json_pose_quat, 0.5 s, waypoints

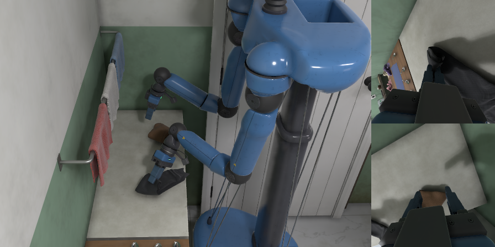R 452 -333 892, 26 -7 -96, -26 -97 0, 60. L 432 51 832, 46 50 -73, -49 -54 -68, 8. Base. Camera 364 1187 2014, -4 -79 -62, -100 4 2
{"right": {"position": [0.452, -0.333, 0.892], "rotation": [0.020, 0.982, -0.129, 0.135], "gripper": 0.060}, "left": {"position": [0.432, 0.051, 0.832], "rotation": [0.342, -0.868, 0.335, -0.134], "gripper": 0.008}, "base": [0.000, 0.000, 0.000]}

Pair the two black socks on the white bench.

{"right": {"rotation": [0.016, 0.982, -0.133, 0.135]}, "left": {"position": [0.425, 0.042, 0.811], "rotation": [0.384, -0.838, 0.353, -0.162], "gripper": 0.007}, "base": [-0.001, 0.001, 0.000]}
